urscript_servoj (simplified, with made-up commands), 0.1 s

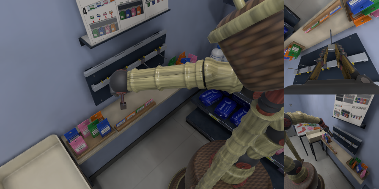R joints -57 -13 41 82 -37 56 81, 458 413 237, 58 -2 -82, 9 100 4, 25. Torso joints 23. Base. Camera -162 465 935, 62 -16 -77, -29 -96 -3
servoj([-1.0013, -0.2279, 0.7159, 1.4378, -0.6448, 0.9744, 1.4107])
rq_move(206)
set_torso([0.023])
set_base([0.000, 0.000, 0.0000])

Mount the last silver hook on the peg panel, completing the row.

servoj([-0.9932, -0.2666, 0.6812, 1.4561, -0.6029, 0.9165, 1.2193])
rq_move(221)
